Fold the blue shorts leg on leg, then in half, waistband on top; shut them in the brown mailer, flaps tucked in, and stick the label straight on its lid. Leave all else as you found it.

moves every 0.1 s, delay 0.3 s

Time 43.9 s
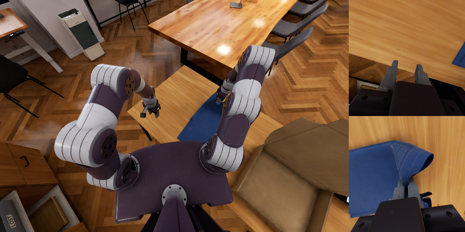C563 R579686369497600496567505574011e567572335 L467681345500600500584500446040e458565308

hold
R499499499
hold
hold
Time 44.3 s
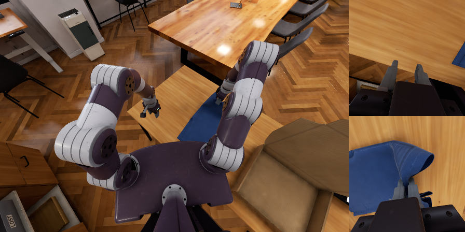C563 R577683367497600497567504575011e565567333 L467681346501600500584500446040e458565308

hold
R497496496
R494493492500500499500
R489489487501500499500
R485486483
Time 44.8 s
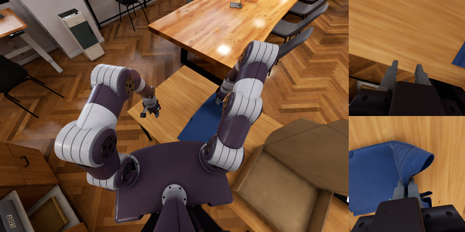C563 R577683367497600497567504575011e565567333 L467681345501600500584500446040e458565308

R482483478501500499500
R480482476
R478483475
R478485474500500500500
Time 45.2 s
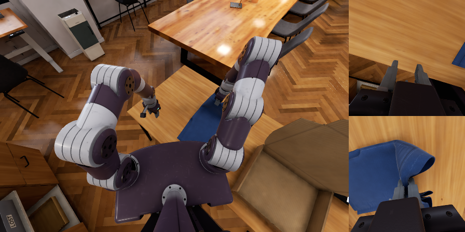C563 R572679362499600499567502575011e560559328 L467681345500600500584500446040e458565308

R478488474500500499500
R479492476
R480496477500500500500
R482500478
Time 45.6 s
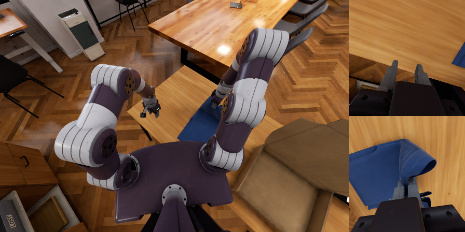C563 R563672352500600500567500574011e554550322 L467681346500600500584500446040e458565308

R482503478
R481506477
R481507477
R481508478
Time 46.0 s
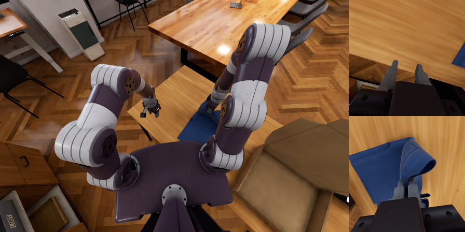C563 R555671343501600500567500574011e549548319 L467681346501600500584500446040e458565308

R482509479
R483510479
R486510482
R487510484
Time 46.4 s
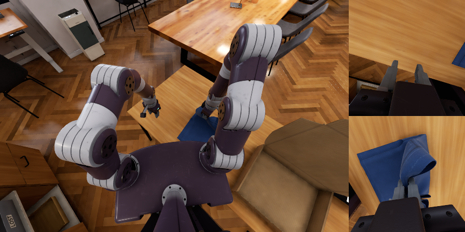C563 R547675334500600500567500574011e545549320 L467681346501600500584500446040e458565308

R488512485
R488514486
R489516487
R490518488
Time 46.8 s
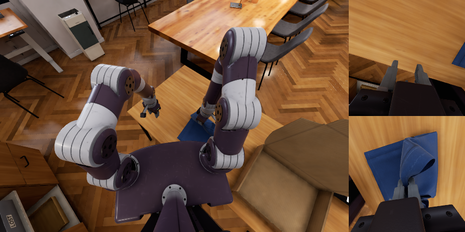C563 R541680327500600500567500574011e540553324 L467681346501600500584500446040e458565308

R490521488
R491522488
R492521489
R493519490
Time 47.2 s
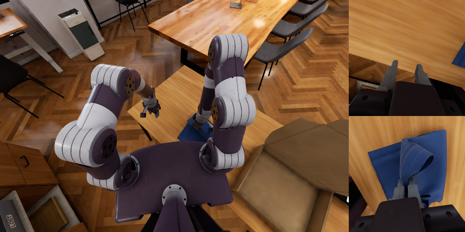C563 R536688322500600500567500574011e534562330 L467681346501600500584500446040e459565308

R493517492
R494514493
R496510495
R498507497
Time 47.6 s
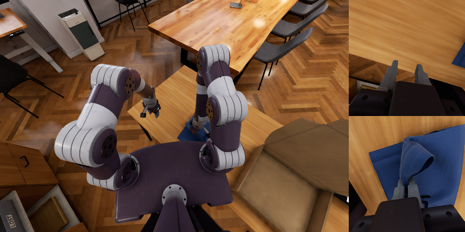C563 R532697317500600500567500574011e528573335 L467681346501600500584500446040e459565308

Re502498480
Re503495479
Re503493478
Re503493478
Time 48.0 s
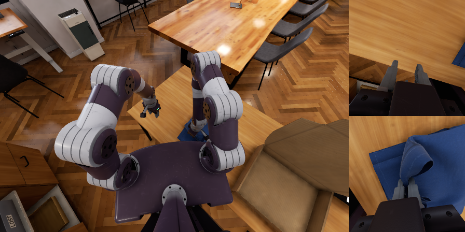C563 R531702316500600500567500574011e526577337 L467681346501600500584500446040e459565308

Re503493478
Re503493478
Re503493478
Re503493478
Re503493478
hold
R501499499
Re504493478
Re504494478
Re503494479
Re503494479
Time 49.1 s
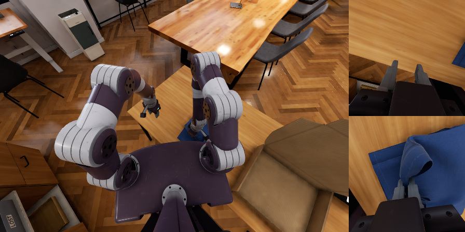C563 R531701316500600500567500574011e527577337 L467681346501600500584500446040e459565308

Re503494479
Re503494479
Re503494479
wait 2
R499502498
R498506498
R497509497
R497510495
R497509495
R496507495500500500510
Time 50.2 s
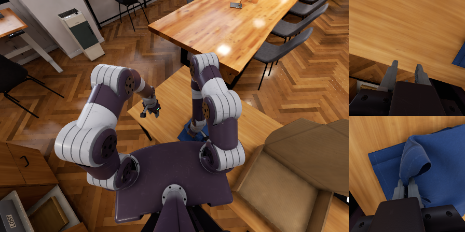C563 R531704315500600500567500574011e525580338 L467681346501600500584500446040e459565308

R496503495
R497501495499500501516
R497500495498500502500
R496500495498500502513
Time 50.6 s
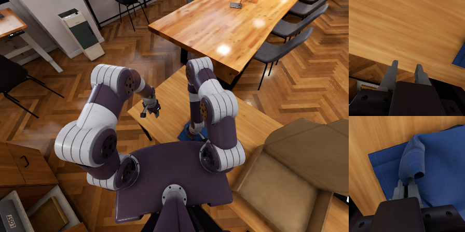C563 R529707314500600500567500574021e522584338 L467681346501600500584500446040e459565308

R496499495497500502500
R496499494497500502500
R495499493497500503500
R494499492
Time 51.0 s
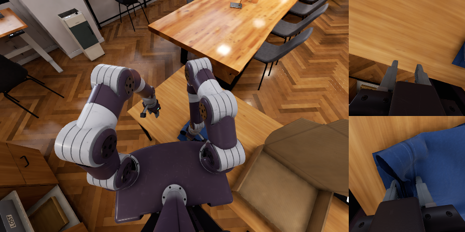C563 R527707312497600496567505574040e522584338 L467681346501600500584500446040e459565308

R493499491498500502500
R491499489497500503500
R490499488497500503500
R490499487497500502500
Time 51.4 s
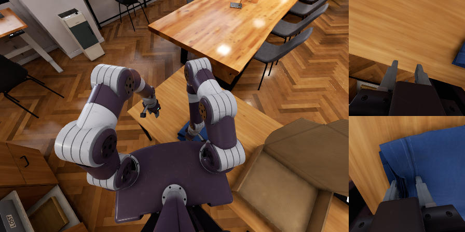C563 R525707309494600493567509574040e521585338 L467681346501600500584500446040e458565308

R490499487497500502500
R490499488498500503500
R491499488498500503500
R492499489498500502500
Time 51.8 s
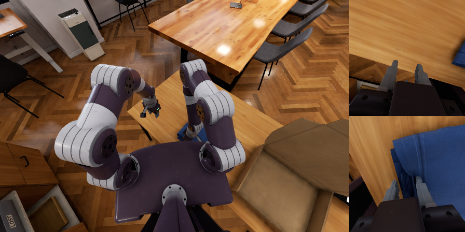C563 R520707304490599488566515573040e516586337 L467681346501600500584500446040e459565308

R492499490498500502500
R493500491
R495500493499500501500
R497499495
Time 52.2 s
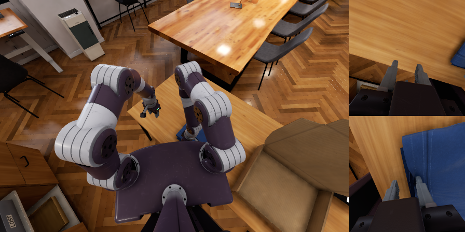C563 R517707300487598486566519573040e512587335 L467681346501600500584500446040e459565308

hold
hold
hold
hold
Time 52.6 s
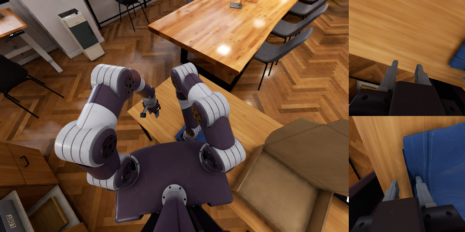C563 R515706298487598485566520573040e509587334 L467681346501600500584500446040e459565308

R499500499
R499501499
hold
hold
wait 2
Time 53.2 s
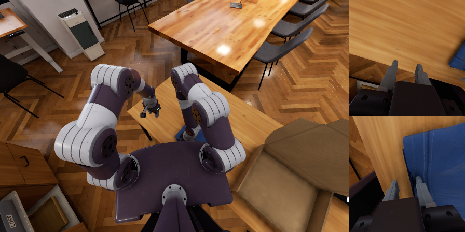C563 R515707298487598485566520573040e509588334 L467681346501600500584500446040e459565308

hold
R499497500499500501503
R498494501499500501507
R496491503499500501500
R495488505498500501503
R494486506498500502500
R495486506499500501504
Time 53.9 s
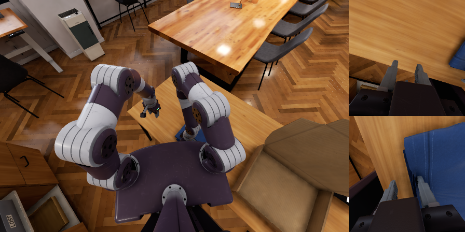C563 R515705299486598484565521573047e510585334 L467681346501600500584500446040e459565308

R496486509500499500500
R498487513501498500504
R500486517503496499500
R502485521503495499504
